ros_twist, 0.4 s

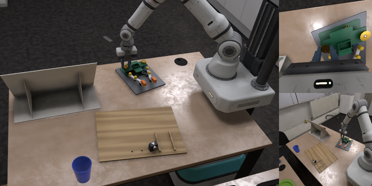R 505 -279 65, 0 -1 -100, -100 2 0, 27. Base. Camera 895 994 1076, -27 -69 -67, -95 30 6

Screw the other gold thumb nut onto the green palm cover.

twist: {linear: {x: 0.004, y: -0.003, z: 0.000}, angular: {x: 0.00, y: -0.01, z: -2.13}}
gripper: {position: 0.000}
cmd_vel: {linear: {x: 0.000, y: 0.000}, angular: {z: 0.000}}
